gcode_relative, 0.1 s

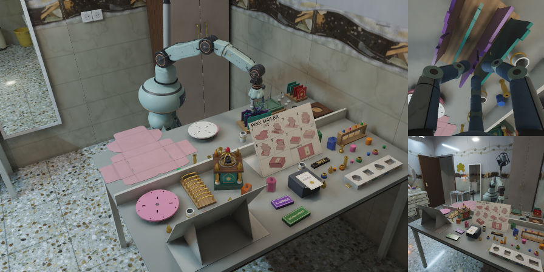R 617 -246 136, -1 1 -100, 57 -82 -1, 21, tips 0 -19 147, 16 9 146, -15 9 146. Base. Camera 713 -2228 1271, -18 81 -56, 98 19 -4

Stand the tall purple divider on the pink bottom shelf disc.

G91 G1 X0.2 Y0.0 Z-8.3 A0.0 B0.0 C0.0 S20.6
